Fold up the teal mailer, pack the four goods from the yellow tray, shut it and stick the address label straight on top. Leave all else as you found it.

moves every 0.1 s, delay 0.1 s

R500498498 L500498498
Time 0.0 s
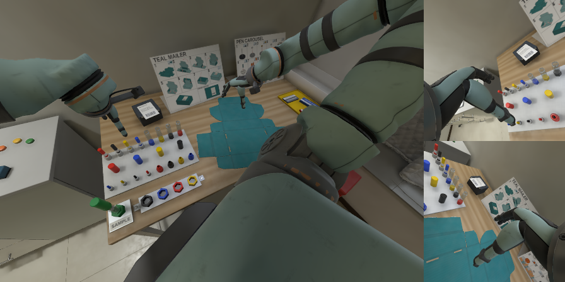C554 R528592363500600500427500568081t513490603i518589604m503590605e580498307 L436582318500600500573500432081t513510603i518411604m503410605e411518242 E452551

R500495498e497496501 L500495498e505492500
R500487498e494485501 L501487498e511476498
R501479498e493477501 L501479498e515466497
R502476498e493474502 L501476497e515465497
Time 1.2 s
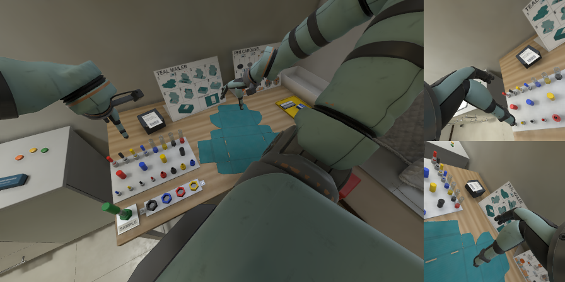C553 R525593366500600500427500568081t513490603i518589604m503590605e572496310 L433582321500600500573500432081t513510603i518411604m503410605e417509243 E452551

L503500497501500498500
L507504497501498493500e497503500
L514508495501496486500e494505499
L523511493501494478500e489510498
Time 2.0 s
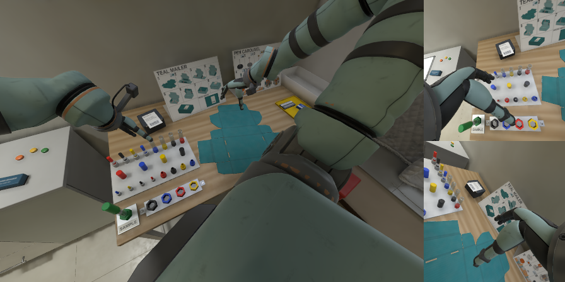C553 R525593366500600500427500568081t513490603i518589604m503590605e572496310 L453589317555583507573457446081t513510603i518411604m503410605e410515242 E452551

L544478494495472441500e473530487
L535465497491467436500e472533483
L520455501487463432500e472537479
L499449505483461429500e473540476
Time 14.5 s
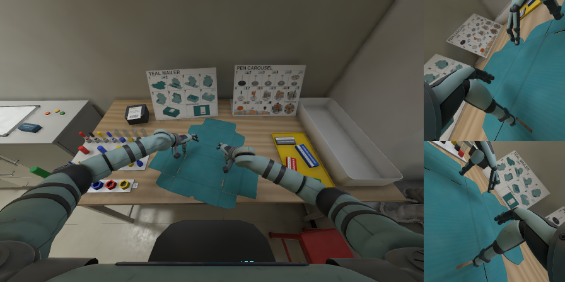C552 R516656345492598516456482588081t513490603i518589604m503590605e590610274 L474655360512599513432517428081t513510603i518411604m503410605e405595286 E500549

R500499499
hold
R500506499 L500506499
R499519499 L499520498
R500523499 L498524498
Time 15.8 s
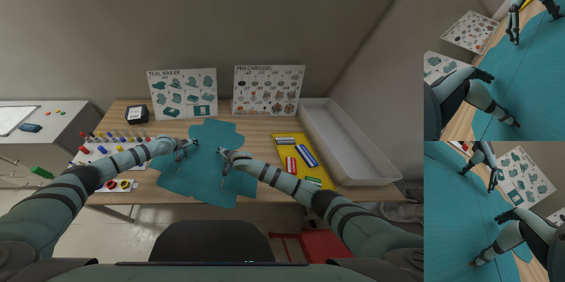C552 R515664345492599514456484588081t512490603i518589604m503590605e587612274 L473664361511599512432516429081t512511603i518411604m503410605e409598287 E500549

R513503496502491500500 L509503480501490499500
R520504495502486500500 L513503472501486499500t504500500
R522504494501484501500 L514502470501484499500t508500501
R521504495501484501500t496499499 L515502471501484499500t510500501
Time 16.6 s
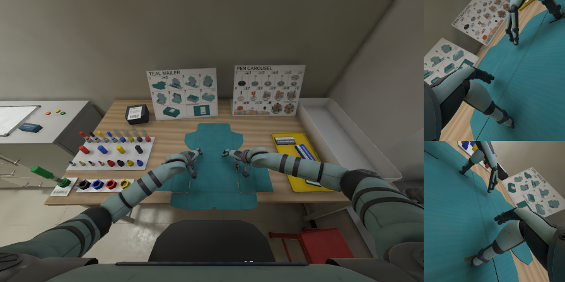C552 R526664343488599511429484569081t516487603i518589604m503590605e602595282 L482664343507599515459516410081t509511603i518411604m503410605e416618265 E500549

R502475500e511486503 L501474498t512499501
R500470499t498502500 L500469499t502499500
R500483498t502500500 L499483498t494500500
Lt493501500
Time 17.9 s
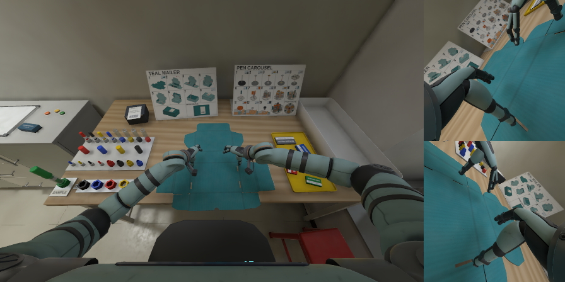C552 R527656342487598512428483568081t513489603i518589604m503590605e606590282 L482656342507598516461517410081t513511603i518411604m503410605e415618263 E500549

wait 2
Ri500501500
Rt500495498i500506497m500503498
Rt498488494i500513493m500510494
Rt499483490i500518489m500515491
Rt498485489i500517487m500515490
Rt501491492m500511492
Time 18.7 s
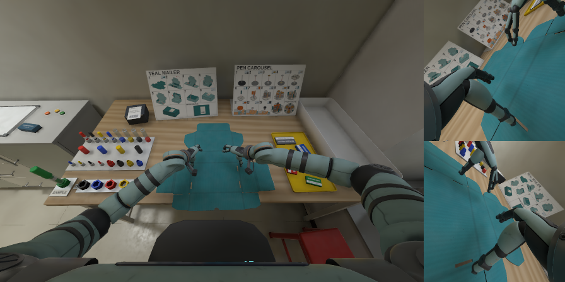C552 R527656342487598512428483568081t511478598i518598600m503599600e605590282 L482656342507598516461517410081t513511603i518411604m503410605e415618263 E500549

Ri500506493m500507494
Rt502498498i500503497
Rt501499498
hold
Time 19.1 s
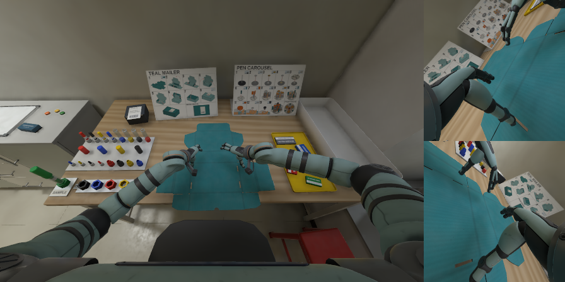C552 R527656342487598512428483568081t513469590i518610590m503610591e605590282 L482656342507598516461517410081t513511603i518411604m503410605e415618263 E500549

Li499500500m500510501
Li497500500m500537490
Li496500500m501549469
Li496500500m502537462
Lm501516471
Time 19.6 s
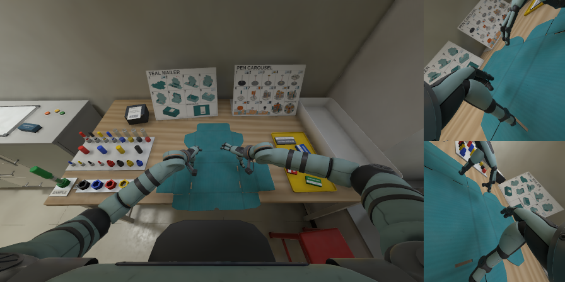C552 R527656342487598512428483568081t513469589i518610590m503611591e605590282 L482656342507598516461517410069t513511603i515411604m504447594e415618263 E500549

hold
Lm500502494
Lm500501496
R497499496500496499500 L501499490500498500500t500495501i500505501
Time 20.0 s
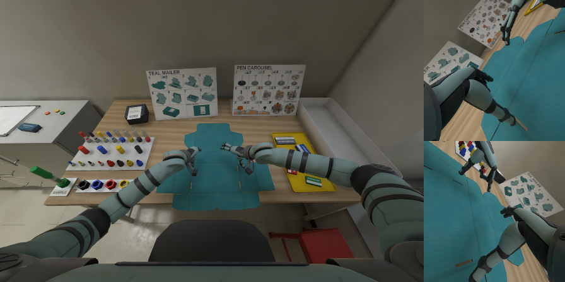C552 R527656342487598512428483568081t513469589i518610590m503611591e605590282 L482656342507598516461517410060t513511603i513412604m505463565e415618263 E500549

R492500491499489498500 L503500471500493500500t500491500i500510496
R490501488498485496500 L504500457500490500500t500489496i500512491
R489501487498483496500 L505500453499490501500t500487489i500509488e513515458
R488501487498483496500 L505501453499489501500t500488490i500506493e514512458
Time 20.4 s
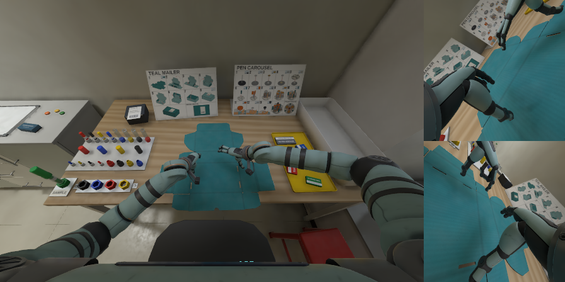C552 R524657339489599509419486557081t513469589i518610590m503611591e604585287 L483656331506599516469517406045t513502603i513425602m505464563e418623252 E500549

R488502487498483496500 L505501454499489500500t500490498i501507500m500500498
R488502487498483495500 L506501454499490500500t499500497i500502496m501500500
R490501488498483495500e478481519 L506501454499489500500t500499498i500500499
R489501487498483495500 L505501453499489501500t500493497i500507498m500500499
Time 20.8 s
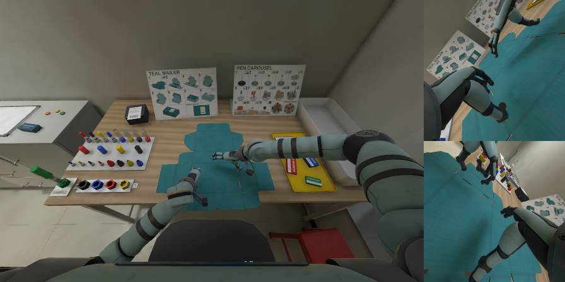C552 R519658334494600504406493534081t513469589i518610590m503611591e596572298 L485657310503599515485516402029t513490596i513432595m505464562e425628232 E500549

R488501486498483496500 L505501453499490501500t500501497i500499498m500499500e514497457
R490500488498486497500 L505501463499492500500t500499500i500502498e510496467
R494499494 L503500482t500504498i500497498m500500501e506497484
L500499495500499501500i500498499e502499497
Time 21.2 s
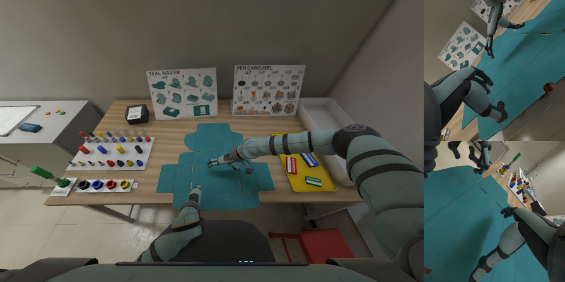C552 R515659329499600501401499511081t513469589i518610590m503611591e591573301 L487657292500599515500515401028t513489592i513433592m505463562e430627214 E500549

R500500500500500500500
R500499499
L500499500
R500498499500500500500
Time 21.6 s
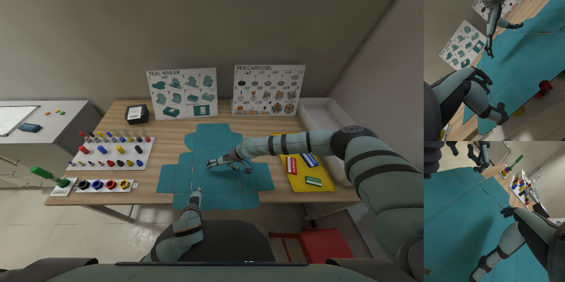C552 R515660328500600500400500509081t513469589i518610590m503611591e590574301 L487658290499599514500514401031t513491591i513431591m505463562e431627213 E500549

Le494501507
L500499499e488501515
R499504499 L500501499e488501513
R499519499 L500505497502499500500e493499503
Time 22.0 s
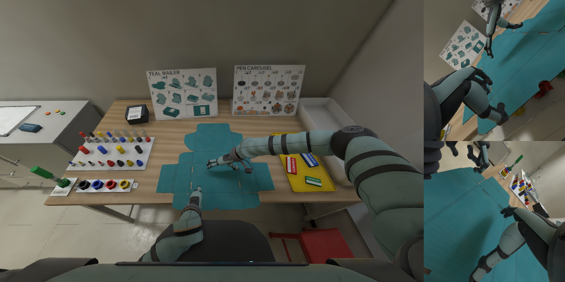C552 R515660329500600500400500509081t513469589i518610590m503611591e590574301 L488658291499599515500515401031t513491591i513431591m505463562e428627216 E500549

R499527499 L501507495505499500500e496499495
R500521498500500500500 L501509494506500500500
R500513498 L501509494505500500500
R500510499 L502509494505500500500
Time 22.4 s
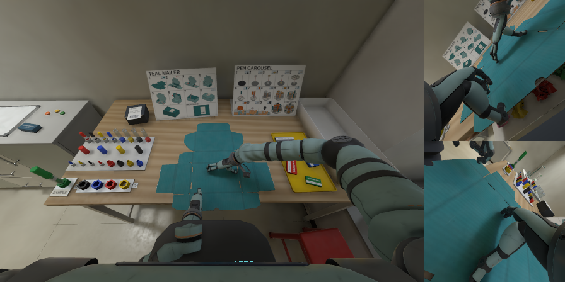C552 R514669328500600500400500509081t513469589i518610590m503611591e588582299 L488661289499598520501521402031t513491591i513431591m505463562e426627216 E500549

R500511499 L501508496504500500500
R500510499 L500504499502500500500
Rt501500501m500497503
R500510499m500496504
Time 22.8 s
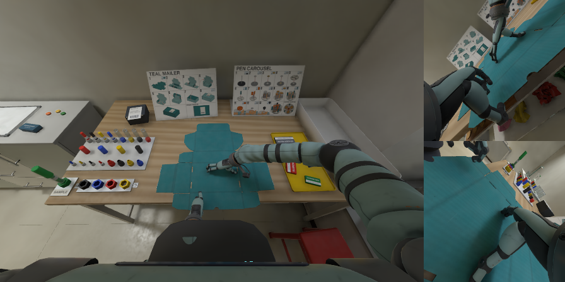C551 R514670330499600501400499509081t513468588i518611589m503613588e588584299 L488665289499596526501526404031t513491591i513431591m505463562e425626217 E500549

Rt500501502i500498501m500496505
hold
Rm500495506
L499499502
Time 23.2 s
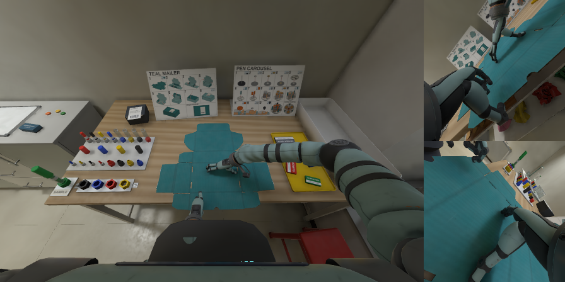C552 R514670329499600501400499509081t514468588i518611589m504613588e588584299 L489665289499596526501526404031t513491591i513431591m505463562e425626217 E500549

hold
Rt499501502m500494506 L499499502
L499499502
Rm499493506
Rt499502502
Rt498502502i500499501 Le493500511
Rm500493506 Le486500524
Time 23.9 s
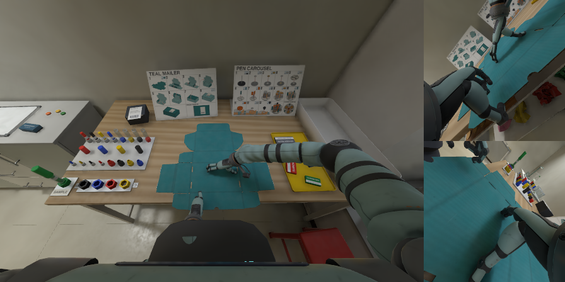C552 R514670330498600501400498510081t513468589i518610590m503612590e588584299 L488665289499596526501526404031t513491591i513431591m505463562e425626217 E500549

Rt499502502m500492506 Le484500529
L499505502504500499500e487500524
Rm500491506 L499515502511500499500e491499516
L499517504511500500500e496499510
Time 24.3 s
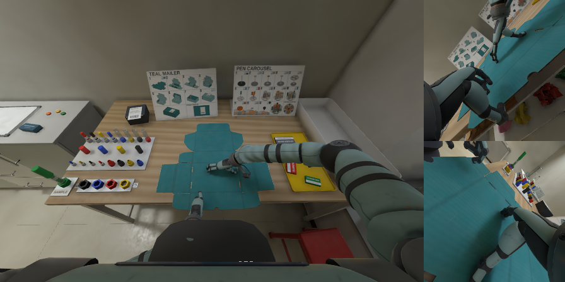C552 R514670329498600501400498510081t513468588i518610590m504612590e588584299 L488666289499596529501529404031t513491591i513431591m505463562e419626228 E500549

L499511508506501500500e500500505
Rt499502503m500491507 L499504513
Rm500490507 L499501516
Rt500503503 L499496515
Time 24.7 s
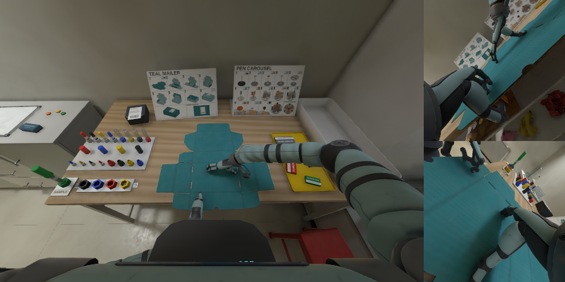C551 R514670330498600501400498510081t513468588i518610590m503612590e588584299 L488671292500592540501540408031t513491591i513431591m505463562e418626231 E500549

L500490509
L501481508496499500500
Rt499503503m499489507 L502470511491499500500t500499500
Ri501500500 L502465520488500499500e509502511
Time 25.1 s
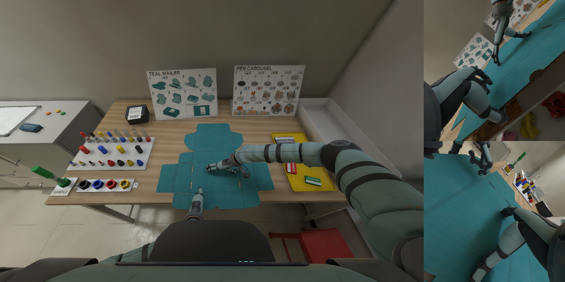C552 R514670330498600501400498509081t513468588i518610590m504612590e588584299 L488667296500593537501537407032t513492591i513431591m505463562e419627233 E500549

L501469530489500499500e512503520
L501477537493500500500e513502524
Rm500488507 L500486542t501497498e511500529
Rt500503504i499500500 L500498543498500500500e507497530
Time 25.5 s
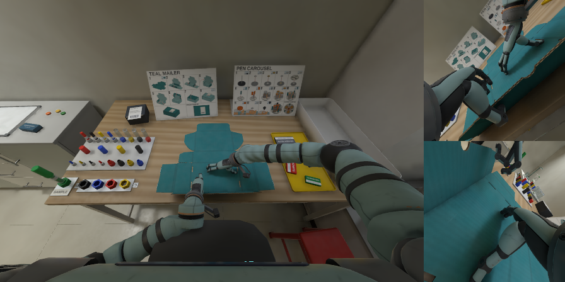C552 R514670329498600501400498509081t512468588i518610590m503612590e588584299 L489655307500597524501524403032t512492592i513431591m505463562e423627240 E500549

L499510541499500500500t501497498e504496529
L499515533t501497498e501496523
Rt500504504 L499512520t500498499
Rm501487507 L499508510
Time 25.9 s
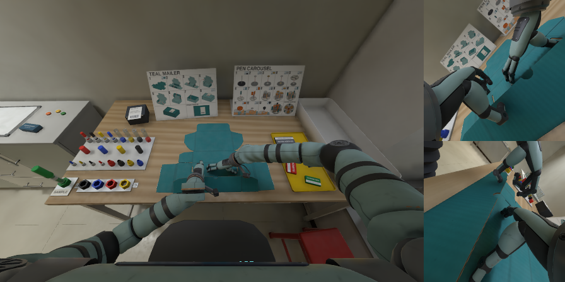C551 R514670330498600501400498510081t513468589i517610590m502612590e588584299 L489658323500597522501522403030t512490591i513431591m505463562e425626252 E500549

Rm503487507 L499507507
R501511500498499498500 Lt501498499
hold
Rm504486508
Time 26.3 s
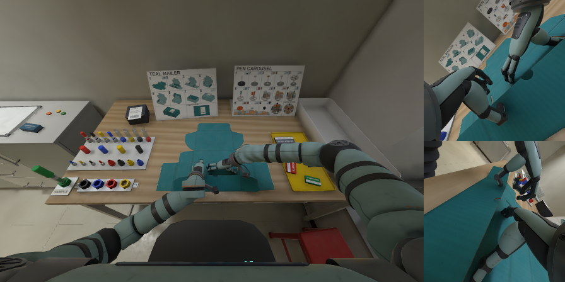C551 R514670330498600501400498510081t512469589i517610590m501612590e588584300 L489659324500598522501522402030t512490591i513431591m505463562e425626253 E500549

Rt501504504m505486508
hold
Lt502499499
Rt501504504m505485508
hold
Rm506485508 L500499499
Rt501504504 L500489486
Rm505484508 L500485475
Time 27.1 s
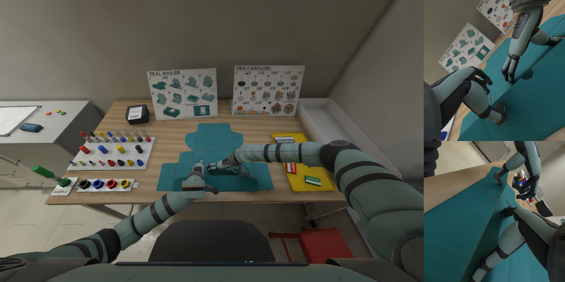C551 R514670330498600501401498510081t513468589i517610590m503612590e588584299 L489658323500598522501522402030t513490591i513431591m505463562e425626252 E500549

L500488467t501501500e496503475
L496494465t500501500e492501475
Rt498505504 L489499469e486499475
Rm503483508 L478501476t499501500e476495478
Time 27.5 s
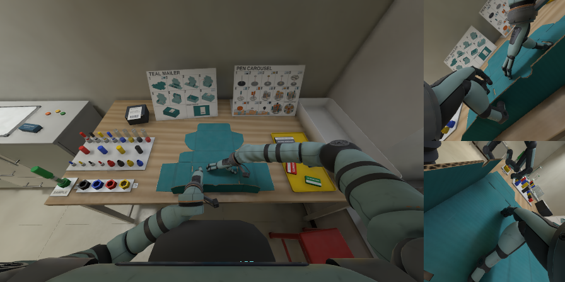C552 R514670330498600501401498510081t515468589i517610590m504612590e588584298 L488653311500597523501523403029t514489590i513431591m505463562e423627241 E500549

Rt498505504 L465501483499500500500e465489482
L457501487498500500500e458484483
Rt498505505 L455501488e457479484
Rt497505505m503483508 L465500492e467482488
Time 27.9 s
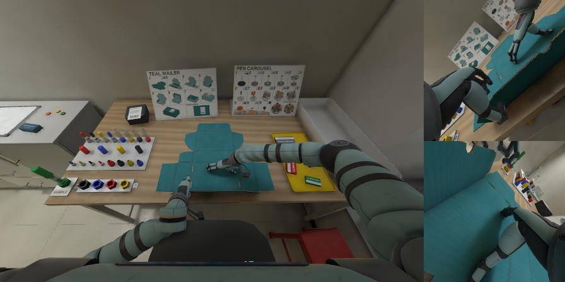C552 R514670330498600501401498510081t514468588i517610590m504611590e588584298 L474654301501598522501522402030t513490591i513431591m505463562e409623232 E500549

Rm502483508 L485499497e486491495
hold
Rt497506505 L501500501
R502511497 L500500501
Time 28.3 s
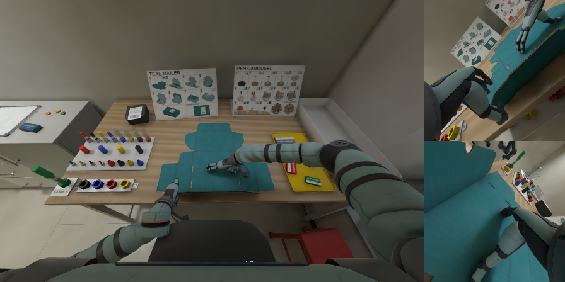C552 R514670330498600501401498510081t513468588i517610590m504611590e588584299 L465654298501598521501521402030t513490591i513431591m505463562e400618230 E500549

L499503505499504500500
L498509511499511501500
Rm503482508 L497513515500516501500
L496513516500518500500
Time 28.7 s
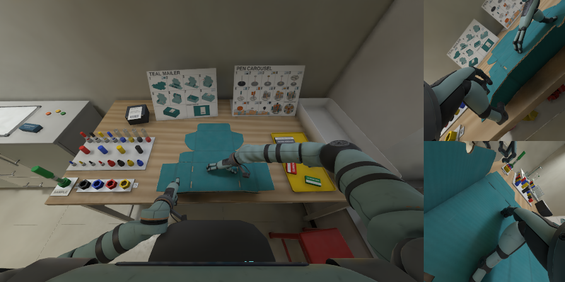C552 R514670330498600501401498510081t513468588i517610590m504611590e588584299 L465656300501598521493521402030t513490591i513431591m505463562e397616233 E500549

L497509517499518500500
Rm502482508 L500501520499518500500e481476535
Rt498506506 L503497521499518500500e485476537
L506496520499518500500e490478535
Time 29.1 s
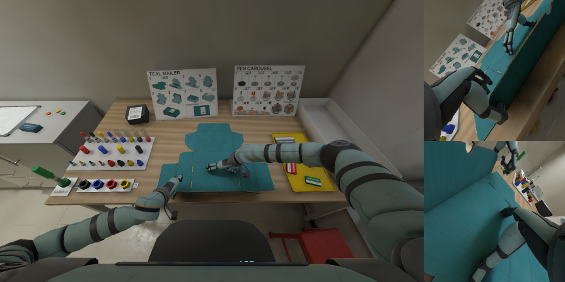C552 R514670330498600501401498510081t513468588i517610590m504611590e588584299 L464660308506598520467520408030t513490591i513431591m505463562e388606247 E500549

L509496519500518499500t499501500e494479533
Rt497507506 L512496518500518499500
L515497516500518500500
L517497514500518500500
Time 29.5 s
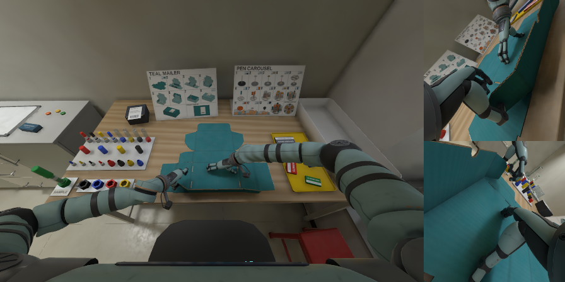C552 R514670330498600501401498510081t513468589i517610590m504611590e588584299 L468659316512598517443521421031t513491591i513431591m505463562e385597262 E500549

L520498512499519500500
L522499509499519500500
Rm502481509 L523499506499518500500t500499500
L524500503499518500500
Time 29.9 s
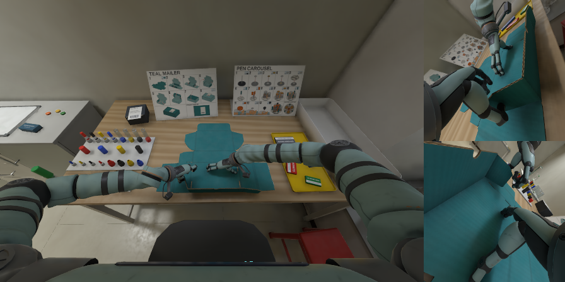C552 R514670330498600501401498510081t513468589i517610590m504611590e588584298 L476658320516598513423520440031t513491591i513431591m505463562e389589277 E500549

L526501499500518500500
L527501495500518500500
L527502490499517500500t500499500
L525503485499515500500
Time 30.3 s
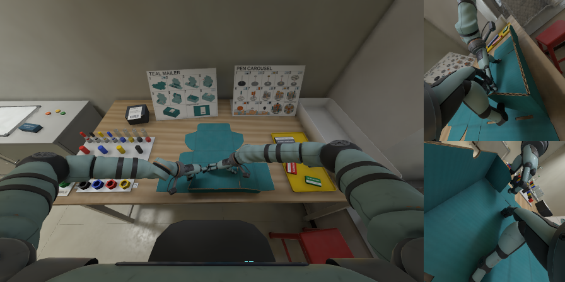C552 R514670329498600501401498510081t513468589i517610590m504611590e588584298 L487659319518598509409520463031t512491591i513431591m505463562e398582291 E500549

L522504482500513500500
L518504480500512500500
Rt497508506 L513504480499509500500
L508503483499506500500
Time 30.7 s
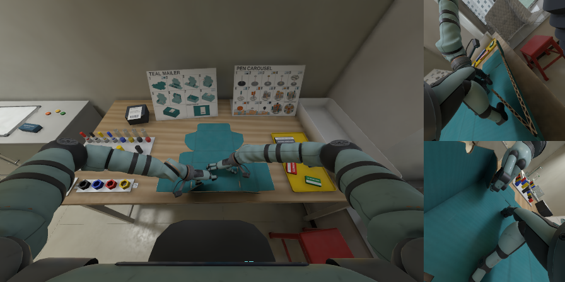C552 R514670329498600501401498510081t513468589i517610590m504611590e588584298 L496661313520598505404520481030t512490591i513431591m505463562e407580298 E500549

Rm501480509 L504501489500504500500
L501500495
L494495507500499500500t500501499
L484486524500497500500
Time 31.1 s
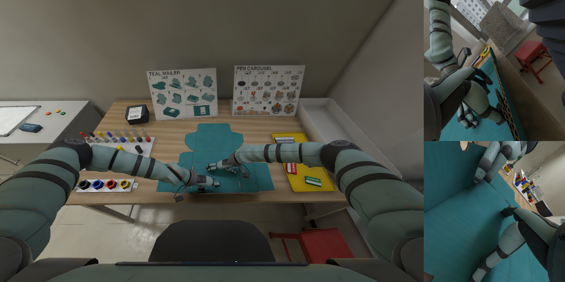C552 R514670329498600501401498510081t513468588i517610590m504611590e588584298 L499662306520598503403520489030t512490591i513431591m505463562e409581299 E500549

Rt497508506 L474479527499497500500
L466474519t501501500
L461479515500497500500
Rt496508506 L459491520500494500500
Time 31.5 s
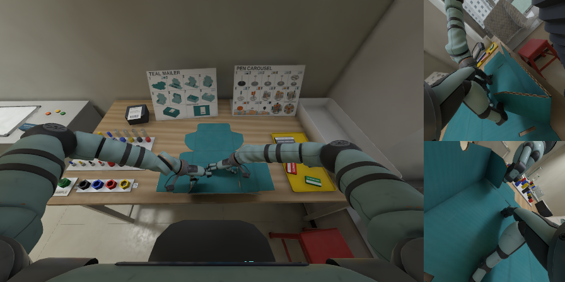C552 R514670329498600501401497510081t513468588i517610590m504611590e588584298 L488654315520598503403520486030t512490591i513431591m505463562e404567301 E500549

L460499526500493499500
L462502530500493497500
Rm502480509 L466504533501495497500
Rt497508507 L472506536501496498500
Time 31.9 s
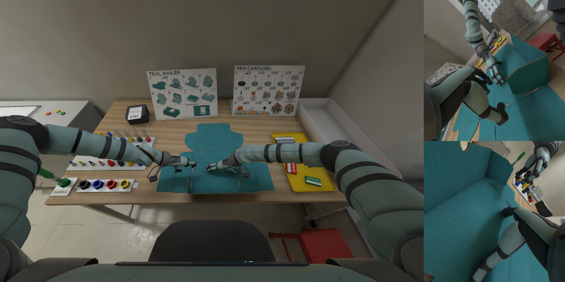C552 R514670329497600501401497510081t513468588i517610590m503611590e588584298 L471652326522597505405523476031t513491591i513431591m505463562e397560297 E500549

Rm502479509 L480510539500497499500
L488515540
L494520537501499500500
L498526530
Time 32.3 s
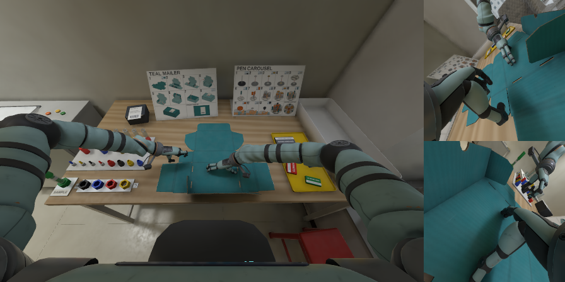C552 R514670329498600501401498510081t513468588i517610590m504611590e589584298 L462656343524597507407525473031t513491591i513431591m505463562e403562301 E500549

Rm501479509 L500526520
L501520508
L502512501
L503506500
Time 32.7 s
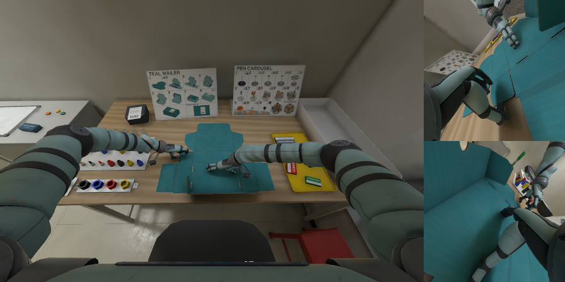C552 R514670329498600501401498510081t513468588i517610590m504611590e588584298 L461666352525597507407526473031t513491591i513431591m505463562e413574303 E500549

L507501500
L512501500
Rt496509507 L512501500
L507501500t500499500
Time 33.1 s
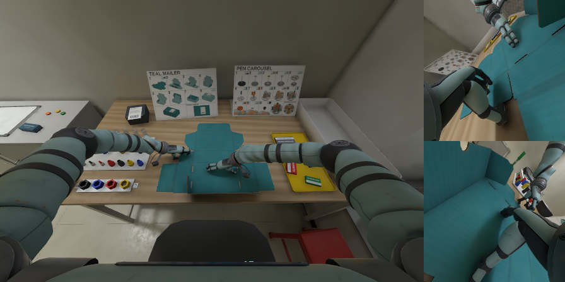C552 R514670330498600501401498510081t513468589i517610590m503611590e588584298 L463668352524597508407525473031t513491591i513431591m505463562e414575304 E500549

hold
hold
Lt501497499
L505499500
Rt497509507 L504495499t501496499
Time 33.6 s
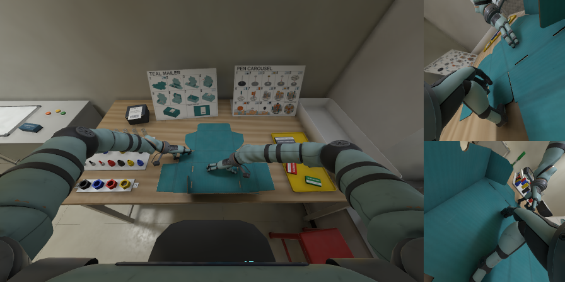C552 R514670330498600501401498510081t512468589i517610590m503611590e589584298 L464668352523597508407525473032t512492591i513431591m505463562e415575304 E500549

Rm502479510 L505490499
L508485499
L511481499t502496498
L515478500t502495498
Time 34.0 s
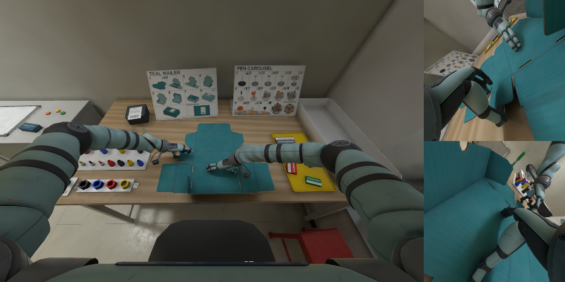C552 R514670329497600501401497510081t513468589i517610590m504610591e589584298 L465663352524597508407525473032t511492591i513431591m505463562e413571304 E500549

L520478500
L525480500t503495499
Rm502480509 L512488502
L486501505
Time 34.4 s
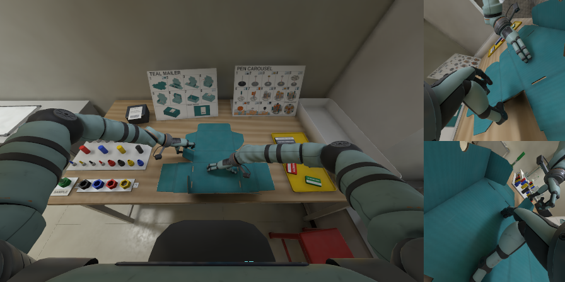C552 R514670330497600501401497510081t512469589i517610590m503610591e589585298 L471653352524597508407525473028t513488590i513431591m505463562e412562306 E500549

Rt498509507m502480509 L471516506t501500500
Rm501480509 L473533503t499503500
R502512497m501480508 L486535501t499504501
L503522500500500500500
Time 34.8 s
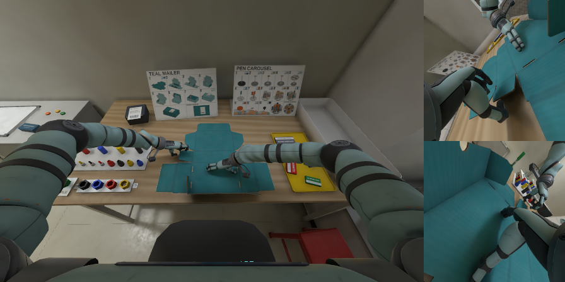C552 R514670329497600501401497510081t513469589i517610590m504611591e589584298 L460663354524597507407526473028t514488590i513431591m505463562e412569304 E500549

L515510500t499502500
L521502501
L522490501
L519476500
